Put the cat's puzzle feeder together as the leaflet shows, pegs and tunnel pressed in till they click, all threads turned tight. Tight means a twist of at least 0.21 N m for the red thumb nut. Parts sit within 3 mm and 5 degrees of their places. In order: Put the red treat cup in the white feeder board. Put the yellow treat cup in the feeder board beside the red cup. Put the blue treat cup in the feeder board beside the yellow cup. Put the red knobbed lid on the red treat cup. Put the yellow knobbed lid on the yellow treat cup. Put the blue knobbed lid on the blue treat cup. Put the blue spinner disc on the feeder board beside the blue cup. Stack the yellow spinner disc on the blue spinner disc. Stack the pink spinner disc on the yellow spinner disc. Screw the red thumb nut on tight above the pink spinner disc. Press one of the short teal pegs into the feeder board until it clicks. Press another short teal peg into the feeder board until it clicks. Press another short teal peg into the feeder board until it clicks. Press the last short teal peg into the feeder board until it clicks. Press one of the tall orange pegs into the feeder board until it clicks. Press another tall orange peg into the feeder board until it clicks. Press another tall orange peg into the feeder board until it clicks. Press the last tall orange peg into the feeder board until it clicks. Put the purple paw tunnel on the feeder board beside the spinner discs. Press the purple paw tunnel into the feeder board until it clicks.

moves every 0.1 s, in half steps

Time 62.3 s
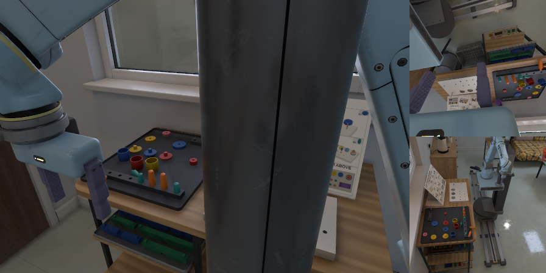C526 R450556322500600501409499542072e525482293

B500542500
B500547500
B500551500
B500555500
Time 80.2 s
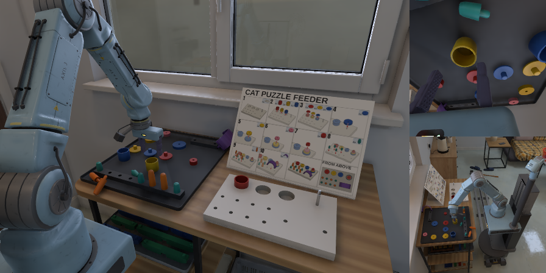C526 R443615456501600500409501541060e423498412

R497510501
R498502499
hold
hold
R501516498
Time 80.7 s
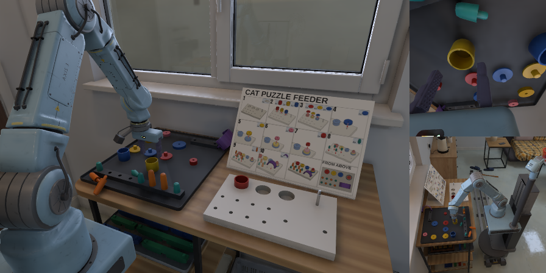C526 R442616456501600500409501541060e423499413

R501532498
R503540499
R503536499502502501500
R505524497
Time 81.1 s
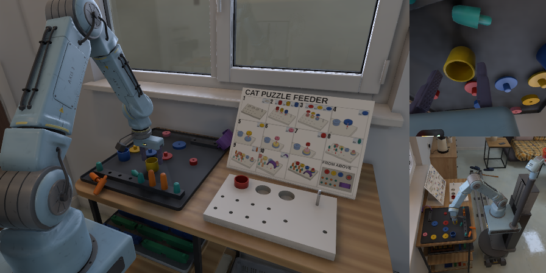C526 R443624456501600500409500542060e425503418

R508510496
hold
hold
R500500500500500500460
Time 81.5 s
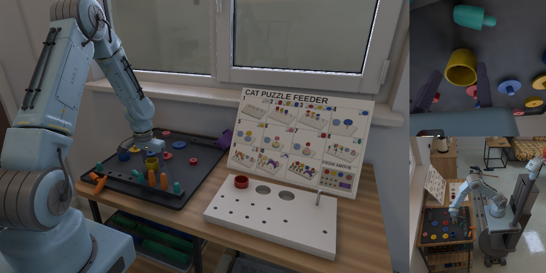C526 R444625456500600501409500542060e426504418

R500500500500500500460
R500500500500500500460
R500500500500500500460
R500500500500500500490
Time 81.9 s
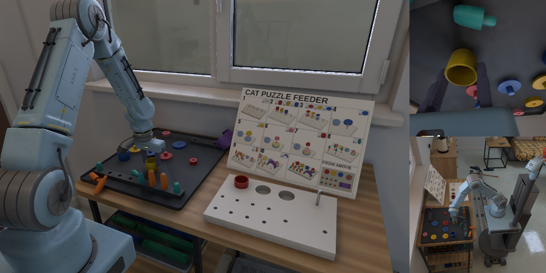C526 R444625456500600501409500542045e426504418

R500500500500500500490
R500500500500500500490
hold
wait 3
R500484500
